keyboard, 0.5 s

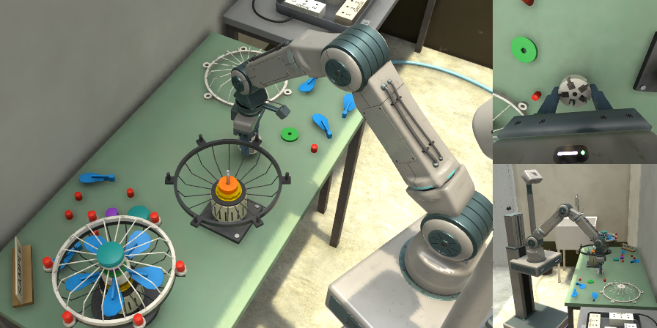R 5 1154 1026, 0 100 0, -34 0 -94, 59. Base. Camera 1199, 0 77 64, 100 0 0

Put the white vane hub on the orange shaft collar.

> a5 r106 s25 e1 x10
